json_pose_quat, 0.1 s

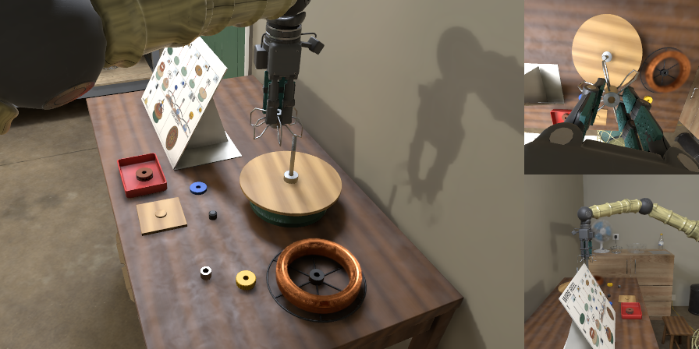R 956 -305 269, 0 1 -100, -61 -79 -1, 30. Camera 360 -819 697, 59 54 -60, 70 -72 4
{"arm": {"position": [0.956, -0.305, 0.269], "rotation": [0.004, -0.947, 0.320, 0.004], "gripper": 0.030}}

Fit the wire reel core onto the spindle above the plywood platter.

{"arm": {"position": [0.993, -0.302, 0.268], "rotation": [0.002, -0.962, 0.274, -0.002], "gripper": 0.018}}
